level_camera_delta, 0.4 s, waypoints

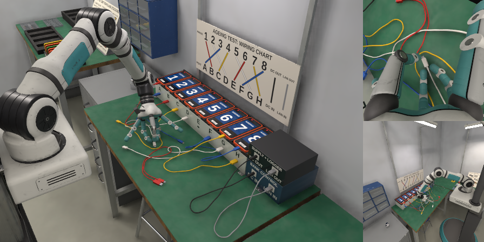R -124 835 1089, 17 76 -62, -20 65 74, 30, tips 0 -23 147, 113 -37 129, 13 19 146, -14 19 146, -112 -36 130. Base. Camera 861, -1 57 82, 100 1 0

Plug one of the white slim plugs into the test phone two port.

R500503499500511500487t500508497i494502505m496494498r504494498l505501504
